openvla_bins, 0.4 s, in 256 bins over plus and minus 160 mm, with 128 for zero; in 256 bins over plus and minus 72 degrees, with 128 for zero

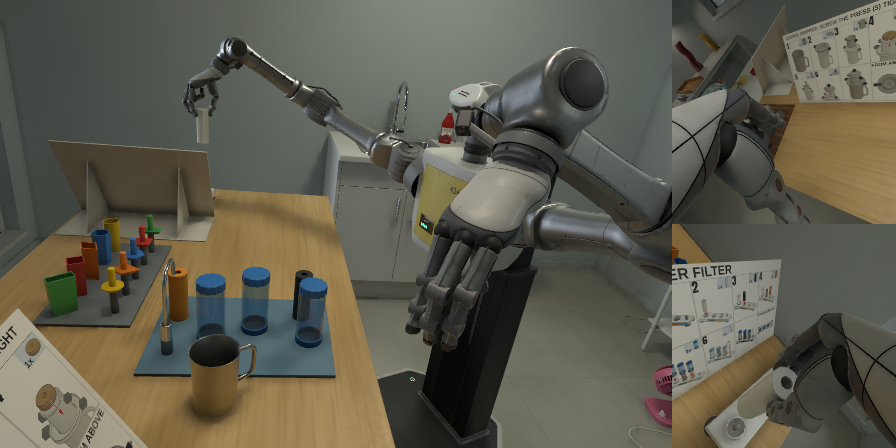R -445 -372 1474, -9 92 38, -89 10 -44, 32, tips 14 25 134, 25 73 135, 6 73 135, -11 46 60. L 119 78 455, -10 92 39, 63 -24 74, 104, tips 9 10 133, 25 -112 135, 6 -113 135, -11 -113 131. Base. Camera 601, 10 -92 -39

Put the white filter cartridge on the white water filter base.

109 192 183 128 128 128 41 128 128 128 128 128 128 128 128 128 128 128 128 128 128 128 128 128 128 255 128 128 128 128 128 128 128 128 128 128 128 128 128 128 128
